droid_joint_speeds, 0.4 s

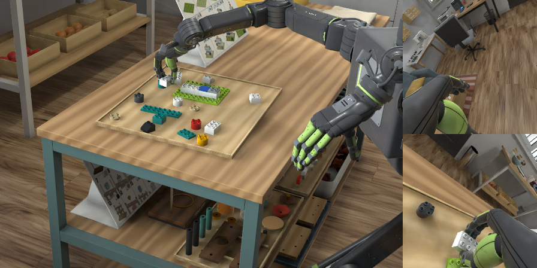R joints 92 65 -101 78 -125 75 -109, 533 -544 64, -11 -9 -99, 60 -80 0, 26, tips 15 26 124, 24 66 125, 6 67 125, -10 42 56, -22 41 51. L joints 15 100 22 124 97 -85 37, 357 354 293, 0 0 -100, -100 0 0, 96, tips 15 12 123, 21 -106 124, 4 -106 125, -13 -107 122, -28 -104 102. Torso joints 320. Base. Camera 817 1325 912, -19 -85 -49, -98 19 4

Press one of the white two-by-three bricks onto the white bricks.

[-0.01, -0.14, 0.02, -0.12, 0.03, 0.46, 0.53, 0.89, 0.000, 0.000, 0.000, 0.000, 0.000, 0.000, 0.000, 0.000, 0.000, 0.000, 0.000, 0.000, 0.000, 0.000, 0.000, 0.00, 0.00, 0.00, 0.00, 0.00, 0.00, 0.00, 0.00, 0.000, 0.000, 0.000, 0.000, 0.000, 0.000, 0.000, 0.000, 0.000, 0.000, 0.000, 0.000, 0.000, 0.000, 0.000, 0.000, 0.000, 0.000, 0.000]
